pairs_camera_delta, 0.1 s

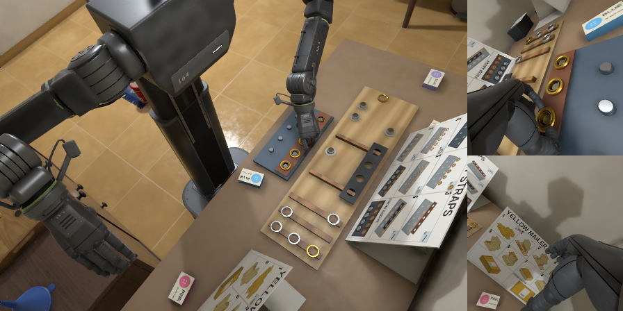R -209 146 541, 17 51 84, 72 52 -46, 81, tips 13 -10 103, 18 89 104, 3 90 105, -11 90 102, -24 88 86. L 231 -44 1037, 17 51 84, -12 -84 53, 18, tips 14 -18 91, 14 -60 92, 6 -37 53, -8 -35 47, -19 -34 43. Base. Camera 1690, -17 -51 -84

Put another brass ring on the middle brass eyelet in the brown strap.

R: position x=+0 y=+0 z=+0 | L: position x=+0 y=+0 z=+0 grip=+3 thumb thumb_x=+0 thumb_y=+2 thumb_z=+0 index index_x=-1 index_y=-2 index_z=+0 middle middle_x=+0 middle_y=+0 middle_z=+1 ring ring_x=+0 ring_y=+0 ring_z=+0 little little_x=+0 little_y=+0 little_z=+0 | base forward=+0 left=+0 turn_left=+0.0
